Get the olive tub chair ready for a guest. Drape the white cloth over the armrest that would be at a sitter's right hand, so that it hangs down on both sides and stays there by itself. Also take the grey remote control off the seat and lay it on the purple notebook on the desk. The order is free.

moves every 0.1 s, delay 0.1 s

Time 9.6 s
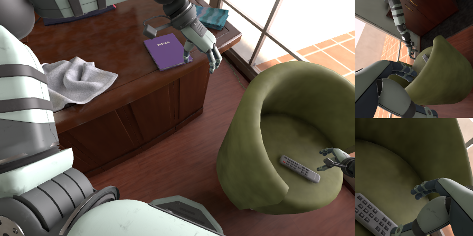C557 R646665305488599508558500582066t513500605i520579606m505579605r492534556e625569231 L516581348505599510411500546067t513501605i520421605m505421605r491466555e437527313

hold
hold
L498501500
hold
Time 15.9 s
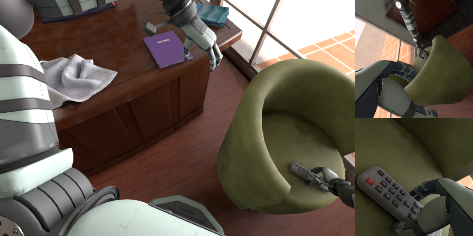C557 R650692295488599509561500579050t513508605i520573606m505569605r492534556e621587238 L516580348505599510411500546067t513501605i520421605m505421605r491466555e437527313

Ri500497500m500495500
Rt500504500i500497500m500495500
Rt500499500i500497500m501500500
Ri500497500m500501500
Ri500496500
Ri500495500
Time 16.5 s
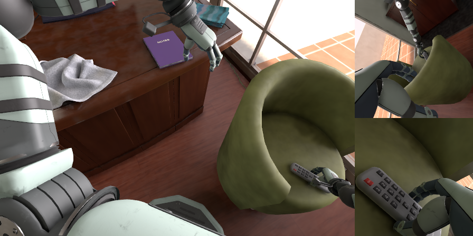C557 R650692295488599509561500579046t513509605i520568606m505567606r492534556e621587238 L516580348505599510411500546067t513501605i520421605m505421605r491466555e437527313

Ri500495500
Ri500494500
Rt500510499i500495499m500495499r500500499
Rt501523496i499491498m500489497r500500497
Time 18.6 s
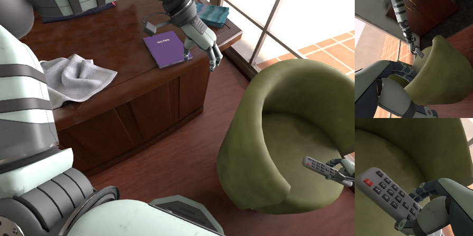C557 R649662296487599507549500587040t513511604i520564605m505564605r492536547e626565220 L516580348505599510411500546067t513501605i520421605m505421605r491466555e437527313

R495443502500489500500
R493445503500488500500
R489447506500487500500
R484450509500486500500
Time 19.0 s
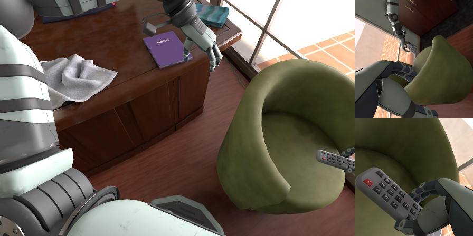C557 R646639297486599505533500594040t513511604i520564605m505564605r492536547e625559212 L516580348505599510411500546067t513501605i520421605m505421605r491466555e437527314

R478454513499484500500
R472458515499482500500
R468461517500481500500
R466463518500481501500
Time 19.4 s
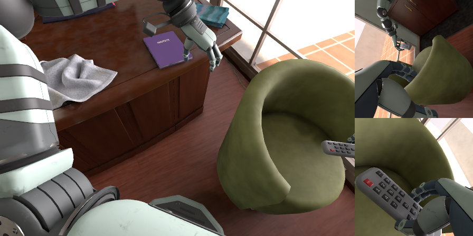C557 R637621303486599501509500600040t513511604i520564605m505564605r492536547e623550215 L516580348505599510411500546067t513501605i520421605m505421605r491466555e437527313

R465465518500481501500
R464467519500482500500
R461472520500482500500
R457478522500483501500
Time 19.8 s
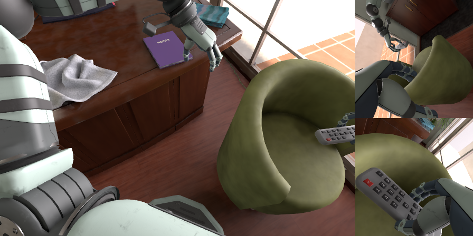C557 R622607311486599497482500598040t513511604i520564605m505564605r492536547e619541224 L516580348505599510411500546067t513501605i520421605m505421605r491466555e437527313

R455485523500483501500
R453489525500484500500e489491532
R451491525500484500500
R451492525500484501500
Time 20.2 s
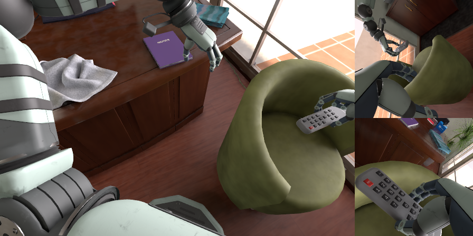C557 R604601321487599493459501591040t513511604i520564605m505564605r492536547e615535236 L516580348505599510411500546067t513501605i520421605m505421605r491466555e437527313

R451492525501484501500
R451493525501484500500
R451492525500484500500
R451492525500484500500
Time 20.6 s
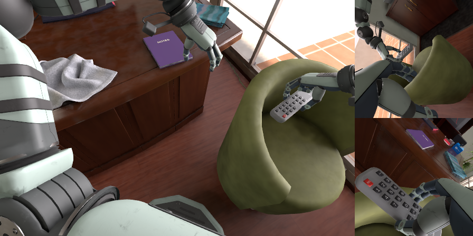C557 R583598332489599491438501579040t513511604i520564605m505564605r492536547e606533251 L516580348505599510411500546067t513501605i520421605m505421605r491466555e437527313

R451492525500484501500
R451493524500484501500
R452493524500484500500
R455493523501485500500
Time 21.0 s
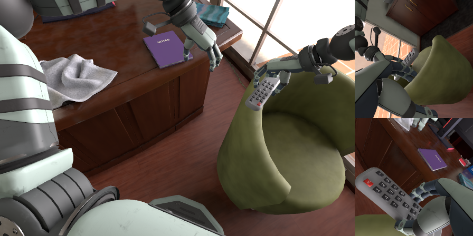C558 R563595342491599487422501562040t513511604i520564605m505564605r492536547e594533267 L516580348505599510411500546067t513501605i520421605m505421605r491466555e437527313

R461493519501488500500
R470495514500491501500
R480496509500493501500
R489497505
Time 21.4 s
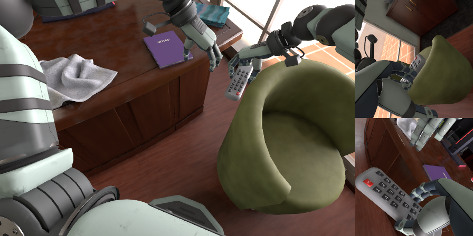C558 R549593350493599486412501548040t513511604i520564605m505564605r492536547e583536276 L516580348505599510411500546067t513501605i520421605m505421605r491466555e437527313

R496498501501499500500
hold
hold
hold
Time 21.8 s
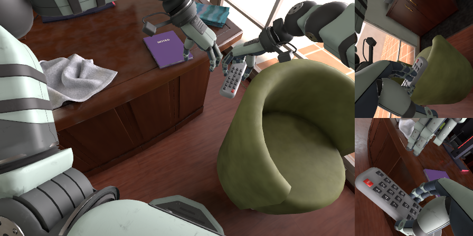C558 R547593351493599487411500546040t513511604i520564605m505564605r492536547e582536277 L516580348505599510411500546067t513501605i520421605m505421605r491466555e437527313

R500499499
hold
R501499498
hold
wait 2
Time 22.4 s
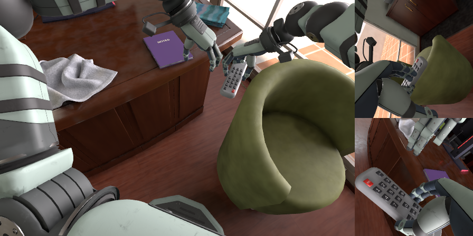C558 R547593351493599487411500546040t513511604i520564605m505564605r492536547e582536277 L516580348505599510411500546067t513501605i520421605m505421605r491466555e437527313

L509500494
L519501488
L532503481
L541504477
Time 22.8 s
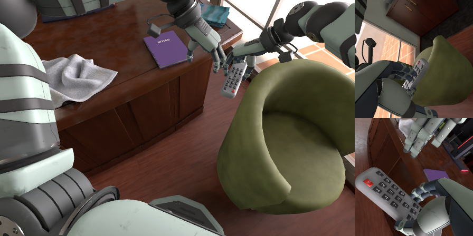C558 R547593351493599487411500546040t513511604i520564605m505564605r492536547e582536277 L521580345505599510411500546067t513501605i520421605m505421605r491466555e441526314

L543506476
L538509478499501500500
L525516486
L513523495
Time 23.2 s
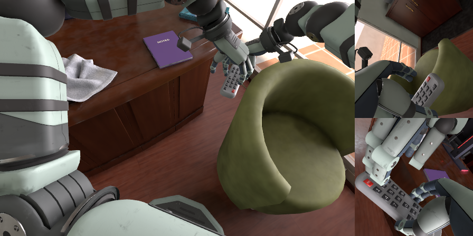C558 R547593351493599487411500546040t513511604i520564605m505564605r492536547e582536277 L538584336505599509412500547067t513501605i520421605m505421605r491466555e451528316

L505523500
L501517500
L500509499
hold
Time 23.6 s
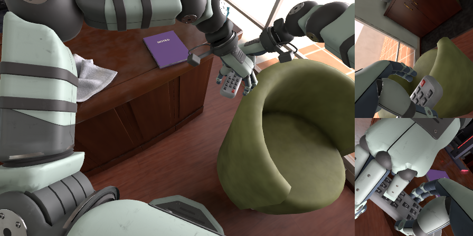C558 R547593351493599487411500546040t513511604i520564605m505564605r492536547e582536277 L540592336505599509412500547067t513501605i520421605m505421605r491466555e453531318

hold
Lt500499500i500503500m500502500
Lt500496500i500506500m500505500
Li500506500m500505500
Lt500496500i500506500m500505500
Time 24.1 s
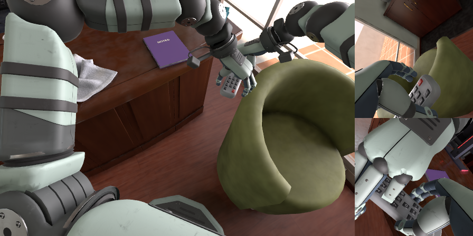C558 R547593351493599487411500546040t513511604i520564605m505564605r492536547e582536277 L540593336505599509412500547062t513499605i520425605m505424605r491466555e453531318

Rt504534490 Lt500496500i500506500m500505500
Lt500496500i500506500m500505500
Lt500496500i500505500m500505500
Lt500496500i500505500m500505500
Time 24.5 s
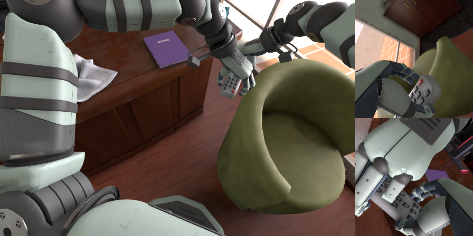C558 R547593351493599487411500546040t513511605i520564605m505564605r492536547e582536277 L540593336505599509412500547051t513494605i520432605m505430605r491466555e453531318

Lt500496500i500505500m500505500
Lt500501500i500505500m500505500
Li500505500m500505500
Li500500501m500505500
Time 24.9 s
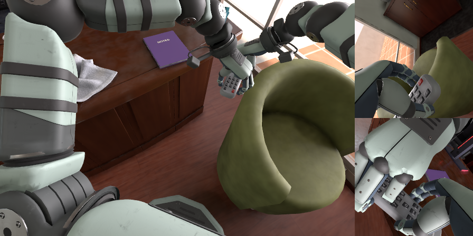C558 R547593351493599487411500546040t513511605i520564605m505564605r492536547e582536277 L540593336505599509412500547044t513493605i520437605m505436605r491466555e453531318

Li500499500m500505500
Lm500505500
Lt500493500i500505499m500502499
Lt501480498i499511498m500507497r500500498
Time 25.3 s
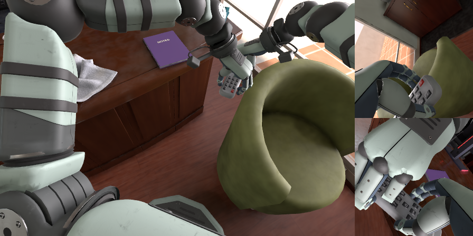C558 R547593351493599487411500546040t514511605i519564605m505564605r492536547e582536277 L540593336505599509412500547044t513495605i520437605m505440606r491466555e453531318

Lt502468494i498516496m500513495
Lt502466492i498516496m499515494r500500498
Lt503466491i498518495m499517494r500500498
Lr500500498
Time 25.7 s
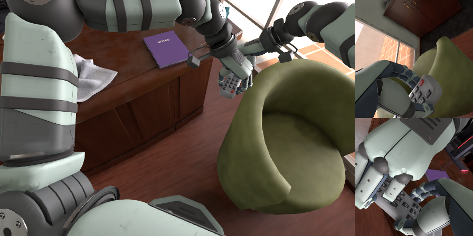C558 R547593351493599487411500546040t514511605i519563605m505564605r492536547e582536277 L540593336505599509412500547038t513491605i520440605m505441605r491466553e453531318

Rt501534490m500484495 Lr500500498
Lr500500498
hold
Lr500499498
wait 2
Lt502466491r500499498
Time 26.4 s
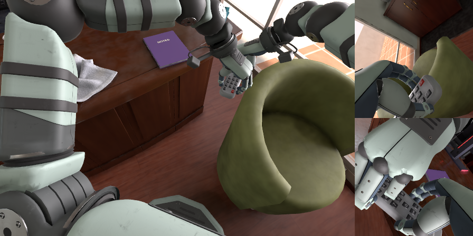C558 R547593351493599487411500546040t513511605i519564605m505564605r492536547e582536277 L540593336505599509412500547038t513491604i520440605m505441605r491465549e453531318

L500500499
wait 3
Lt501482498i499509498m500509497
Lt501500500i500501500m500501500
Lt500501500i500499500m500499500
hold
Lt500499500i500499500m500499500
Lt500500499i500499500m500499500
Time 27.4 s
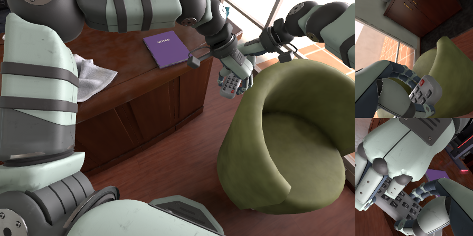C558 R547593351493599487411500546040t513511605i519563605m505564605r492536547e582536277 L540593336505599509412500547043t513494604i520438605m505439605r491464547e453531318

Lt500504500i500495500m500495500
Lt500505500i500490500m500489500r500501504
Lt500502500
Lt500497500i500496500m500495500r500501504
L500500499t500495500r500501504
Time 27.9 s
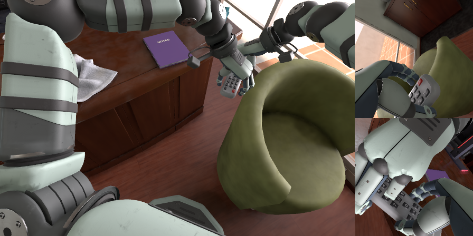C558 R547593351493599487411500546040t512511604i520563605m505564605r492536547e582536277 L540593336505599509412500547055t513497604i520429606m505429606r491465551e453531318

L500501499r500501504
L500502499t499496500i500502500m500504500
Lt499494500i500504500m500505500r500500502
Lt500499500i500504500m500505500
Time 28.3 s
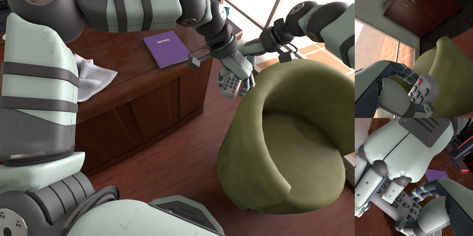C558 R547593351493599487411500546040t512511604i520563605m505564605r492536547e582536277 L540593336505599509411500547049t513492604i520430606m505431606r491466555e453531318

Li500505500m500506500
Lt500501500i500505500m500506500
Li500505500m500506500
Lt500499500i500501499m500501499
